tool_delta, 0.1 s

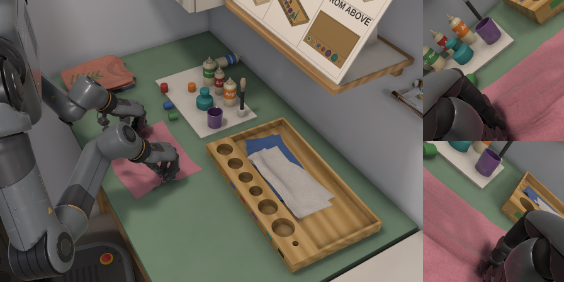R -140 965 892, 2 100 2, 85 -3 53, 0, tips 16 43 123, 24 49 125, 6 49 124, -13 47 121. L -231 966 1049, 2 100 3, -86 3 -52, 0, tips 17 -38 123, 24 -50 125, 6 -49 123, -13 -47 121. Camera 991, -1 69 72, 100 1 0

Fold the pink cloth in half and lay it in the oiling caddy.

R500500495500500500501t506534481i498478489m500490495r500500500 L500500495500500500500t505464481i498521490m500508496r500500500
